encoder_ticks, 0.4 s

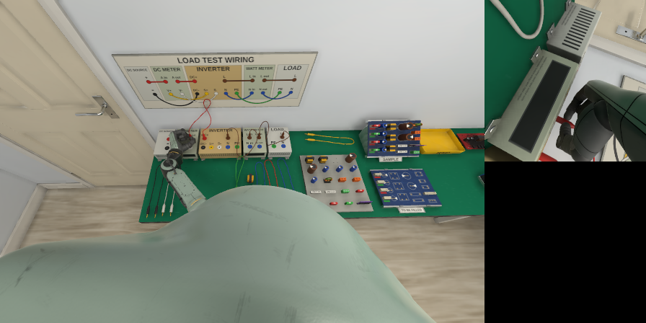R joints -55 18 62 -79 -40 8, 600 429 76, 87 -38 -31, 40 92 -2, 0, tips 22 44 128, 24 70 131, 8 55 75, -14 52 67. Torso joints 727. Base. Head 15 61. Camera 92 17 888, 46 12 -88, 26 -97 0
1418,2250,2752,1150,1595,2145,0,22,44,128,24,70,131,8,55,75,-14,52,67,727,0,0,2048,2220,2747

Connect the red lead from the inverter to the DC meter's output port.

1413,2247,2759,1153,1589,2140,8,22,37,129,23,76,131,8,52,86,-14,51,74,727,0,0,2048,2221,2747
